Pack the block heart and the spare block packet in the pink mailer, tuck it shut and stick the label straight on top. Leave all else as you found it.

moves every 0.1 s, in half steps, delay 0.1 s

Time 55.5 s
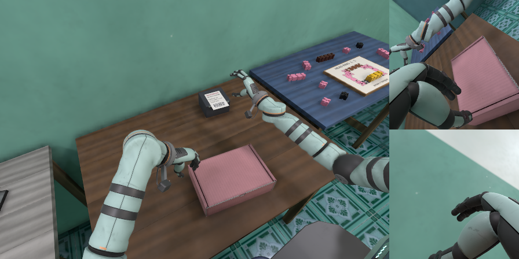C548 R533629427437543565494414550066t513500604i518579605m504579605e610640331 L488633330500600501421500439028t513481604i518441605m503440605e454609251

hold
hold
hold
hold
hold
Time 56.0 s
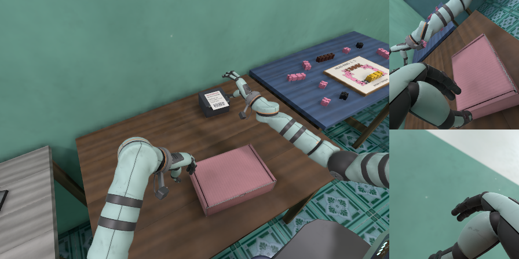C548 R527630426435543563491414550066t513500604i518579605m504579605e608640334 L486633327500600500423501436028t513481604i518441605m503440605e457609245

hold
hold
hold
hold
R500498498 L500500498
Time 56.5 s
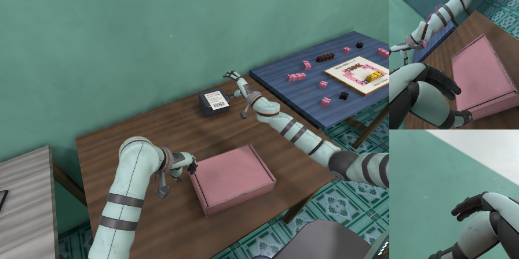C548 R528630426435543563492414550066t513500604i518579605m504579605e608640334 L487633327500600500423500436028t513481604i518441605m503440605e457609245

R502508498e486516493 L500510498e492498499
R502526498e483536491 L502526498e482502499
R500542498e485550493 L502540498e482518501
R500550500e485554493 L500548500e484528501
R500550500500500500500e486552493 L500548500e486530501
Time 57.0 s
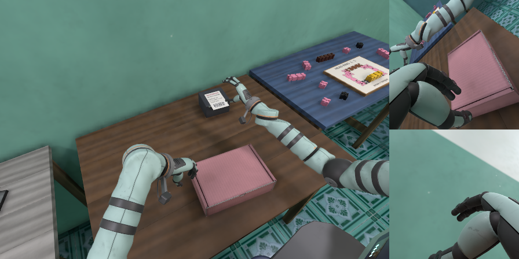C548 R528638426435543563491414550066t513500604i518579605m504579605e605647332 L487641327500600500423500436028t513481604i518441605m503440605e455611245

R502540498e494548500 L500540498e486528501
R502532496e498546502 L502534496e486526503
R502526496e498546504 L502528496e486524503
R502514498e499542508 L502516496e484518505
R502500498e498522506 L502502498e490502505
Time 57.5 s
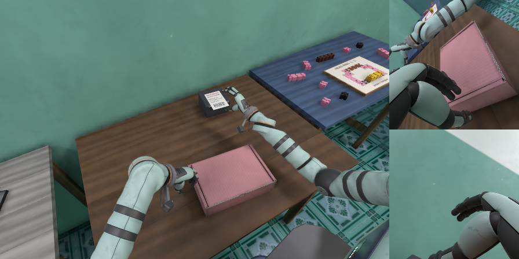C548 R528649426435543563491414550066t513500604i518579605m504579605e604661331 L487652327500600501423500436028t513481604i518441605m503440605e450619244

hold
hold
hold
R502498498
R500504500t500505500i500496500m500496500
